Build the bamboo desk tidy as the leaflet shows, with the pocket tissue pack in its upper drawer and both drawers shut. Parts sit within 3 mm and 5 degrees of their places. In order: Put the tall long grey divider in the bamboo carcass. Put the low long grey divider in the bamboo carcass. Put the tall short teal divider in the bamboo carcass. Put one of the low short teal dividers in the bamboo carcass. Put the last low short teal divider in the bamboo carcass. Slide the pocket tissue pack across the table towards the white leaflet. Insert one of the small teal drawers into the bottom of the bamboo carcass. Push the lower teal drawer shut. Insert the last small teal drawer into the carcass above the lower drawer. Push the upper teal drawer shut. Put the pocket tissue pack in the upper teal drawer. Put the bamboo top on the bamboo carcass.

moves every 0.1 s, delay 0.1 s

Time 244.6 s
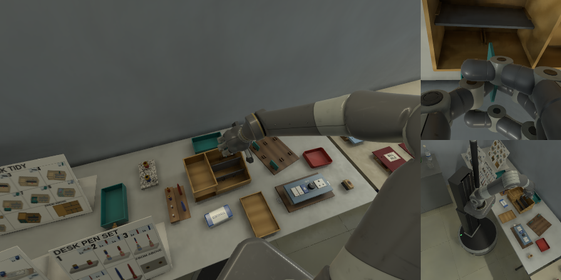C553 R518671371472590532410486460000t500493674i530481647m500514677r470482647e578542286 E538553

R500515502
R499514503
R499513503
R499512501
R500512500
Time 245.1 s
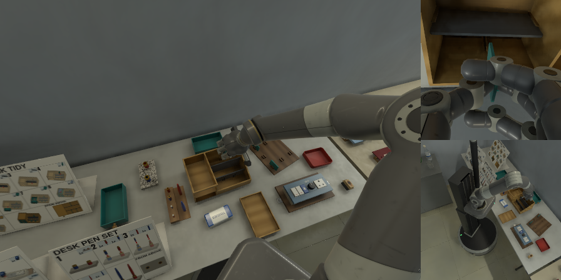C553 R518679372472590532409486460000t500493674i530481647m500514677r470482647e576545292 E538553

R501512501499500500500
R500511501498500500500
R500511501497500499500
R499512501497500498500
R499513501497500499500
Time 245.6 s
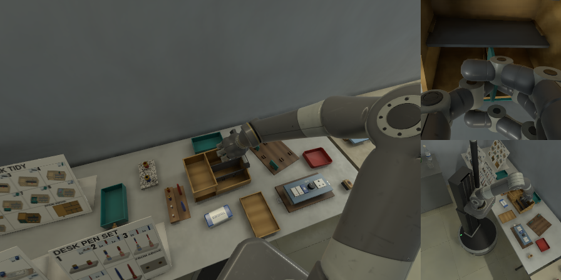C553 R518685372473592529409486460000t500493674i530481647m500514677r470482647e575549296 E538553

R500513501498500499500
R501514500
R500516500
R500516500500500500500
R500515500
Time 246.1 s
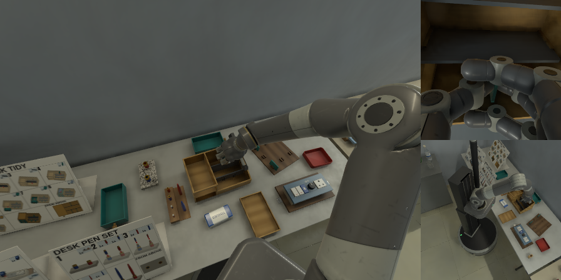C553 R517694373474593527409486460000t500493674i530481647m500514677r470482647e573554302 E538553

R500514499
R500511500
R501506500
hold
hold
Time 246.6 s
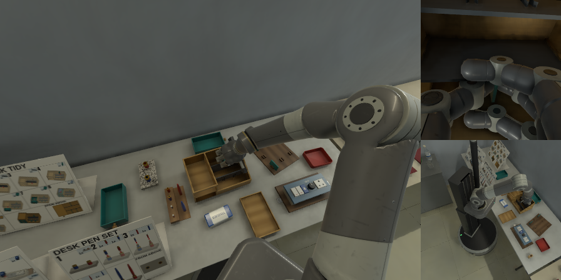C553 R517699373473593527409485460000t500493674i530481647m500515677r470482647e571557305 E538553

hold
Rt500489501m500506500
Rt500491499m500505499
Rt500492498m500505499
Rt500491500m500504500
Rt500494502m500501501
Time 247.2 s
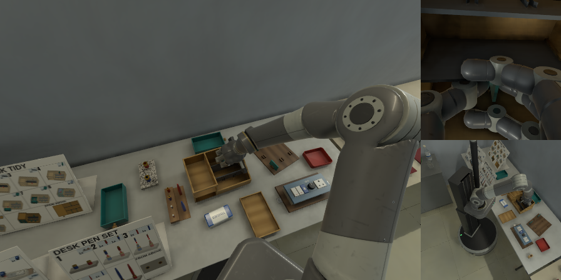C553 R517699372474593527409486461011t500485673i530481647m500519676r470482647e571557305 E538553

Rm500499502
Rt500498502
hold
hold
hold
R500491500
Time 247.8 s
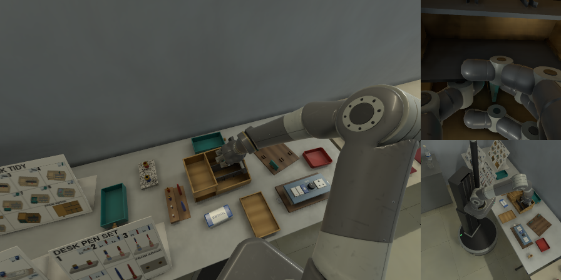C553 R517699372474593527409486461016t500479676i530481647m500519678r470482647e571557305 E538553

R500481500
R500466500
R500457500
R500461500
R500472500
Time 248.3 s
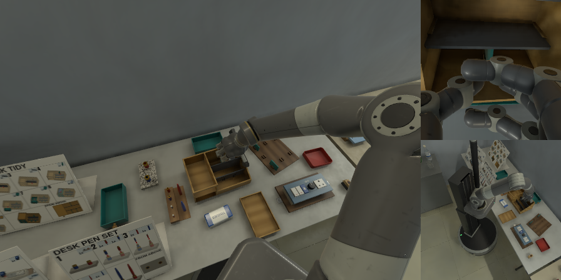C553 R517684373474593527409486461016t500479676i530481647m500519678r470482647e575550298 E538553

R500485500
hold
hold
hold
hold
R509498506499499499500
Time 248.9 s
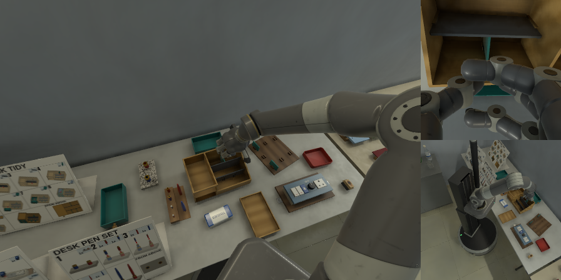C553 R517678372474593527409486461016t500479676i530481647m500519678r470482647e577547294 E538553

R519497513497498498500
R532495522494496497500
R541494528492493495500
R545493532490492494500
R546493533490492493500
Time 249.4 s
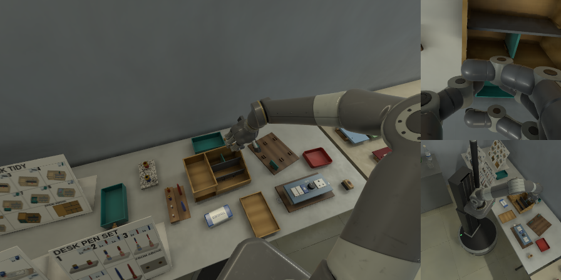C553 R530676381477596518411487456016t500480676i530482647m500519678r470482647e585554297 E538553

R545493532491492492500
R542493530492493493500
R533495523495496495500
R522497515498498497500
R511498507
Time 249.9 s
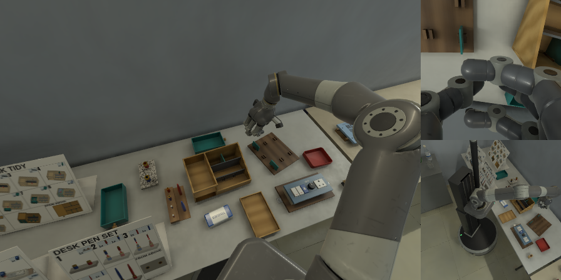C553 R553673396486599500416489447016t500480676i530482647m500519678r470482647e585567307 E538553

hold
hold
hold
R504512501
R508527503
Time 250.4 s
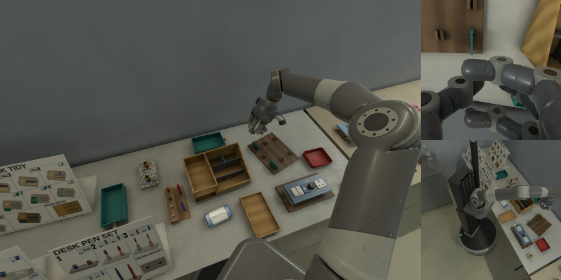C553 R556672399488599500417490446016t500480676i530482647m500519678r470482647e585568308 E538553

R513545504
R515554504
R513554502
R509546502
R505533501
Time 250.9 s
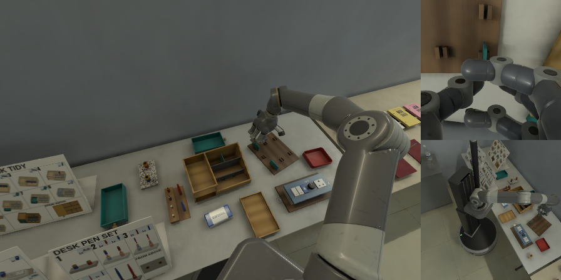C553 R562695400488599499417489446016t500480676i530482647m500519678r470482647e588582314 E538553

R502520501
R501508501
R500502500
hold
hold
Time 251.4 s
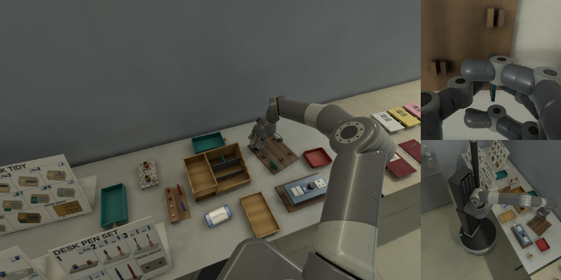C553 R563706401488599500416490446016t500480676i530482647m500519678r470482647e588588317 E538553

Rt500512498m500493499
Rm500488495
Rm500488495
Rt500505499m500488495
Rt500507499m500488495
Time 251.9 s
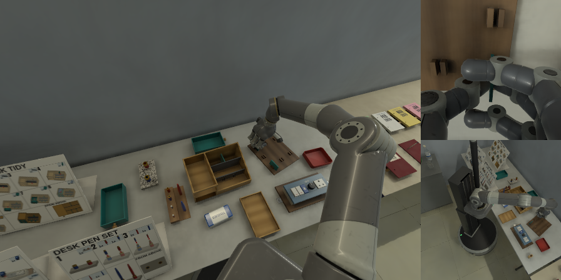C553 R563706401488599500416490446000t500488675i530482647m500512675r470482647e588588317 E538553

Rt500510498
Rt500513496
Rt500514494
Rt500514493m500488494
hold
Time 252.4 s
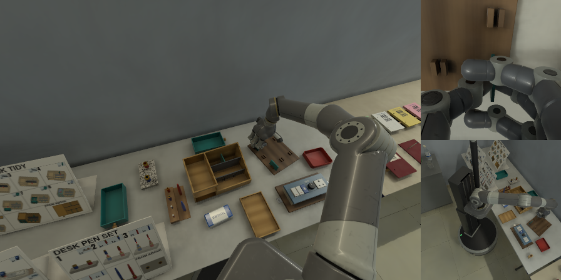C553 R563706401488599500416490446000t500491675i530482647m500513676r470482647e588588316 E538553

hold
R500494500
R500486499
R499473498500501500500
R496463495
